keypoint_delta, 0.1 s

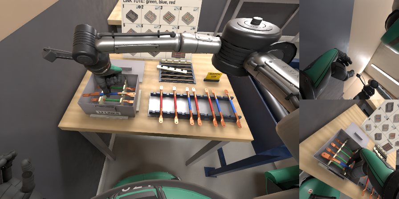R -147 368 303, 0 96 -27, 0 27 96, 0, tips 15 37 124, 16 57 125, 6 44 65, -9 40 58, -20 38 54. L -269 289 47, 33 -61 71, 89 46 -2, 21, tips 15 -29 124, 21 -64 126, 4 -65 125, -12 -65 122, -28 -67 110. Base. Head -10 49. Camera 482, 1 81 59, 100 -1 0

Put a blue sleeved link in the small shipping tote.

R493507498492500500496500499t501507498i501493498m500500500r500500500l500501500 L500500500t500500500l500500500
